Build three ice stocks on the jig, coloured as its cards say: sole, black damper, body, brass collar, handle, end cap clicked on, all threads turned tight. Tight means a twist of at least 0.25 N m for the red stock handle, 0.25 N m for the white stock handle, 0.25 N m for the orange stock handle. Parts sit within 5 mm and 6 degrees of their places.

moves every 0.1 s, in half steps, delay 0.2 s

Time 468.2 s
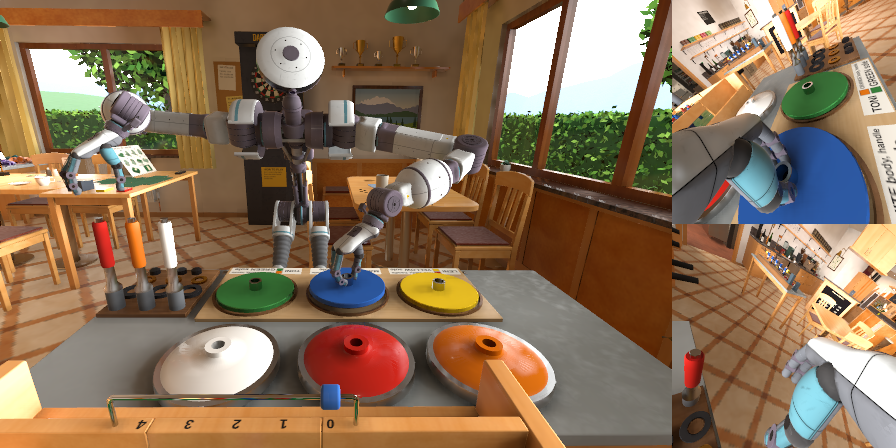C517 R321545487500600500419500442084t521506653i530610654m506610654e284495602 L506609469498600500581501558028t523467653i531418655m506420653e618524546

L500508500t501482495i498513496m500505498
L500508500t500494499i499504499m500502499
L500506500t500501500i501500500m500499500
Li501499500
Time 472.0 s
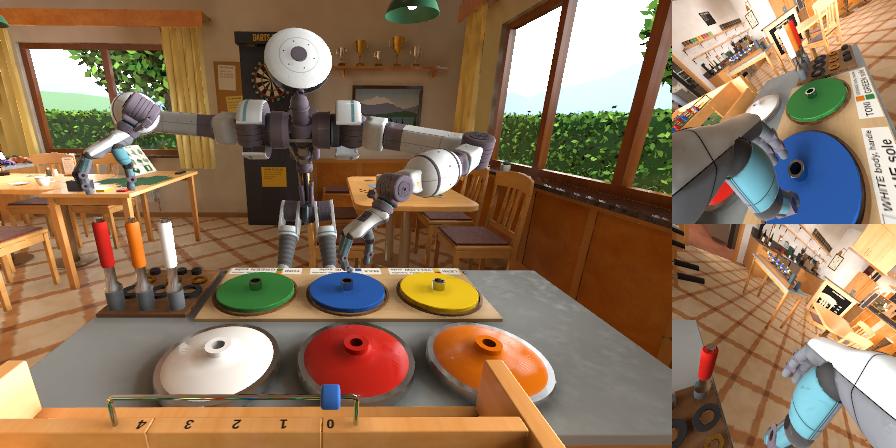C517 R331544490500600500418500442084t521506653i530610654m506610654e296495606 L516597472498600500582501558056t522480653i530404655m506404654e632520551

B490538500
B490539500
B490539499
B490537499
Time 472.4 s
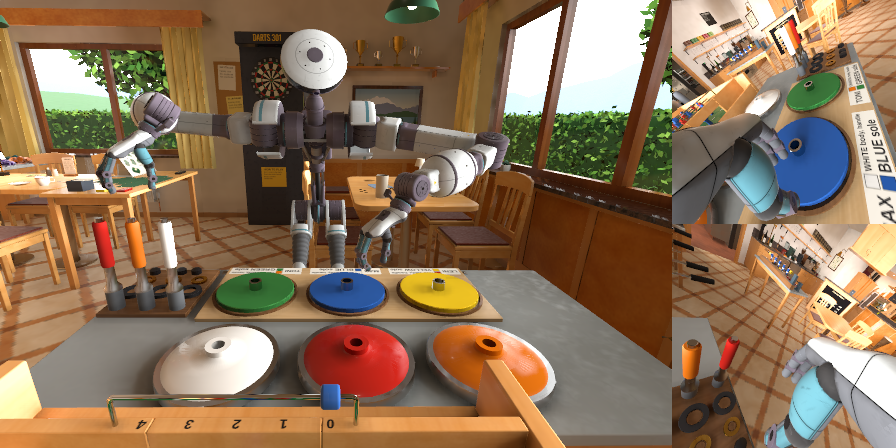C517 R345544494500600500418500442084t521506653i530610654m506610654e311495610 L531597476498600500582502558056t522480653i530404655m506404654e647520555

B490535499
B491533500
B492530500
B493526500
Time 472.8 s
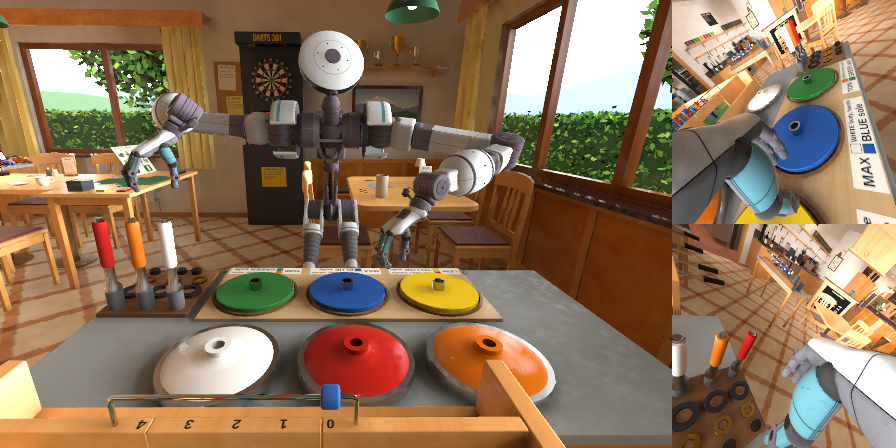C517 R360544499500600500418500442084t521506653i530610654m506610654e326495615 L546597480498600500582502558056t522480653i530404655m506404654e661520559

B495521500
B496515500
B498509500
hold
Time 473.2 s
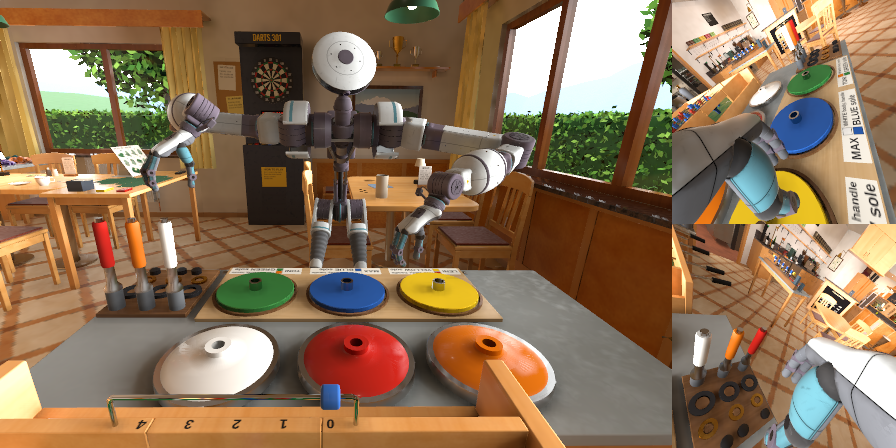C517 R371544501499600500418499442084t521506653i530610654m506610654e335495617 L557597482498600500582502558056t522480653i530404655m506404654e670520561

hold
hold
hold
L502500499
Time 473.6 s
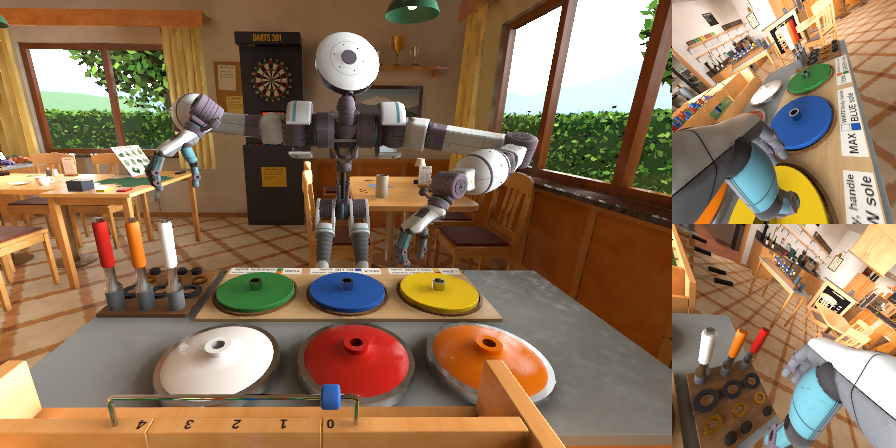C517 R372544501500600500418500442084t521506653i530610654m506610654e336495617 L557597483498600500582502558056t522480653i530404655m506404654e671520561

hold
hold
hold
hold
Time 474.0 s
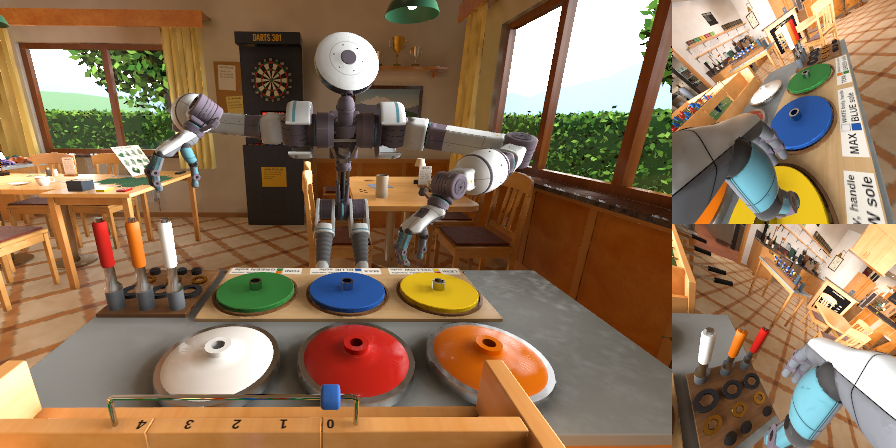C517 R372544501500600500418500442084t521506653i530610654m506610654e336495617 L558597482498600500582502558056t522480653i530404655m506404654e671520561

Lt500504501i499495501m500505498
Lt499514502i496485502m501524485
Lt500521501i494474499m501534466
Lt500527498i493476497m502532450
Lt500520497i497486498m500516459
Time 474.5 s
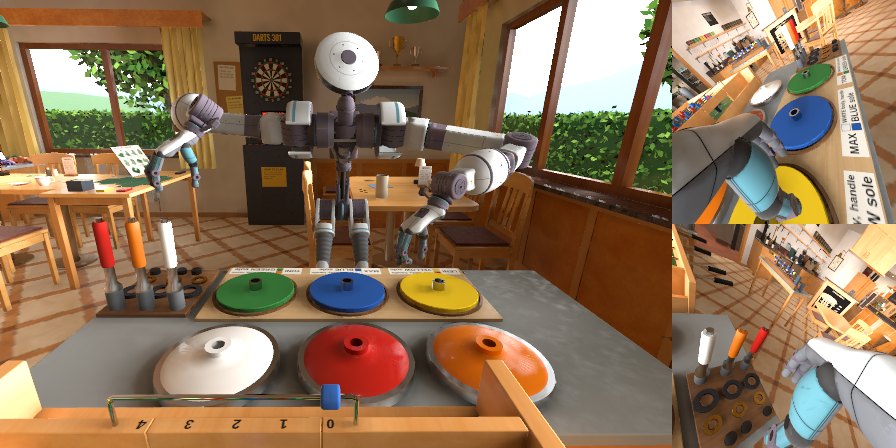C517 R372544501500600500418500442084t521506653i530610654m506610654e336495617 L558597482498600500582502558065t521494655i526387656m507429636e671520561

Li497492498m501504477
Lm501501491
hold
R498502501 L502500499t501494501i500501500
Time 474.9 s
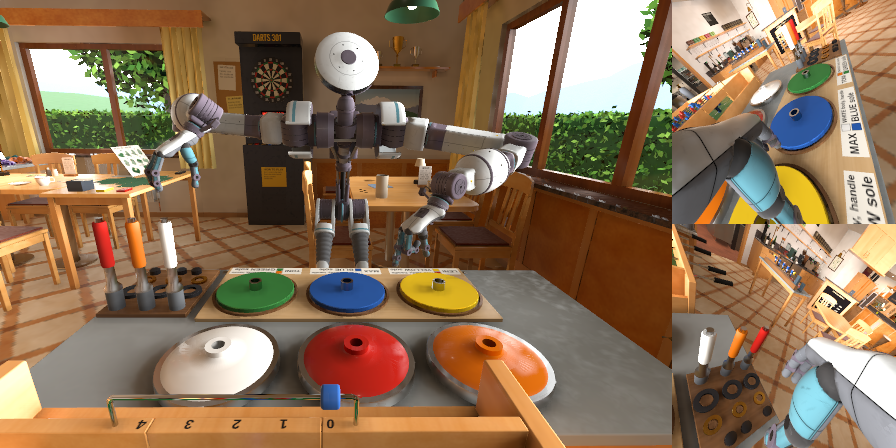C517 R372544501500600500418500442084t521506653i530610654m506610654e336495617 L558597482498600500582502558085t521513652i522371653m508445594e671520561

R490508499 L512498498500492500500t501491501i500505501
R480518497 L527496494500484500500t500489501i500507502
R468532495 L544492489500474500500t500490500i500509501
R458544494 L560490484500468500500t500489500i500510501
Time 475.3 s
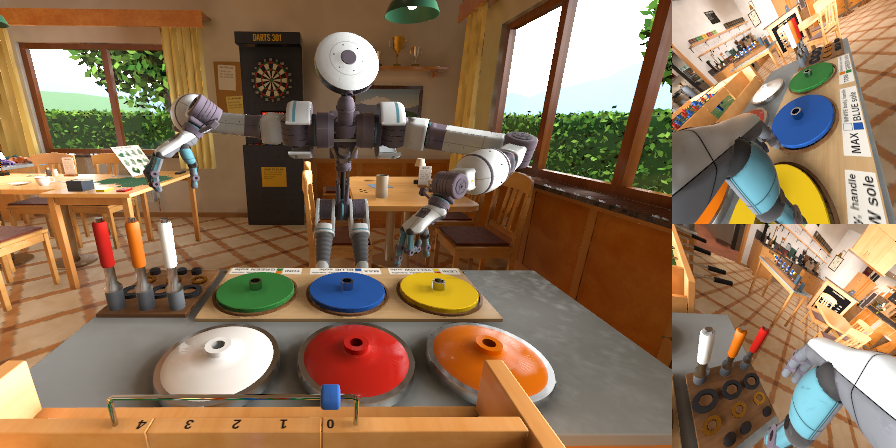C517 R370546501500600500418500442084t521506653i530610654m506610654e336495618 L560597482498600500579501562073t522504653i522375654m508446593e672520563

R448556486 L579488481499464498500t500489500i500510500
R444568479 L590486476499464498500t499489500i499510500
R443578468 L600484473499462498500t499489500i499510500
R446586462 L606484472500462500500t500490500i500510500
